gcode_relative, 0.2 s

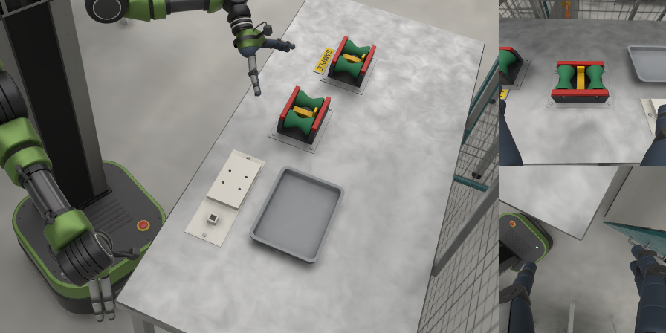R 596 -222 94, 4 1 -100, 84 -54 3, 126, tips 0 -75 146, 12 74 147, -12 74 147. L 389 475 158, 72 32 -62, 36 -93 -5, 126, tips 0 103 127, 12 -102 129, -12 -102 129. Base. Camera 1127 -413 1173, -41 47 -78, 67 74 9

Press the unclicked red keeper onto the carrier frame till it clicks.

T2 G91 G1 X-0.5 Y0.6 Z0.3
